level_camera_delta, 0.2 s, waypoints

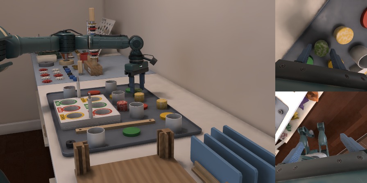R -419 152 698, 0 100 0, -27 0 -96, 110. L -11 408 1411, 0 100 0, -65 0 -76, 55. Base. Camera 448, -1 29 96, 100 2 0

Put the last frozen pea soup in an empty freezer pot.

L500500500500499500483 B500500500
